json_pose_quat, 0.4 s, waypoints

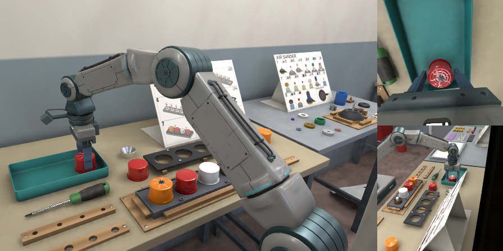R 668 186 896, 1 0 -100, 100 -4 1, 69. Base. Camera -117 388 1351, 74 -55 -40, -57 -82 6
{"arm": {"position": [0.668, 0.186, 0.896], "rotation": [0.004, 0.722, 0.692, 0.001], "gripper": 0.069}, "base": [0.000, 0.000, 0.000]}

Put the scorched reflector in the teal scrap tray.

{"arm": {"position": [0.635, 0.141, 0.951], "rotation": [0.004, 0.722, 0.692, 0.003]}}
